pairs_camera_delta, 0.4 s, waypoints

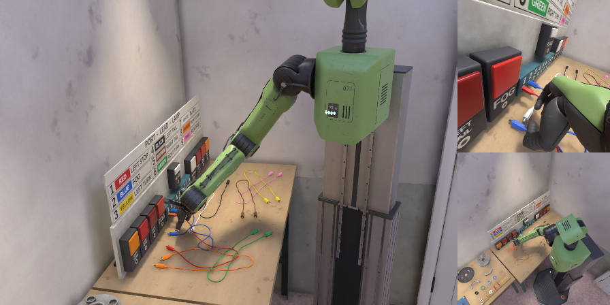R -186 266 1532, -30 85 44, 3 -45 89, 13, tips 17 27 106, 18 67 108, 6 43 74, -10 40 66. Base. Camera 877, -4 -92 -39

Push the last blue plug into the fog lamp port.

position x=-15 y=+9 z=+4 rotation rx=-0.5 ry=+1.7 rz=+1.5 grip=-1 thumb thumb_x=+0 thumb_y=+0 thumb_z=+0 index index_x=+0 index_y=+0 index_z=+0 middle middle_x=+0 middle_y=+0 middle_z=+0 ring ring_x=+0 ring_y=+0 ring_z=+0 | base forward=+0 left=+0 turn_left=+0.0
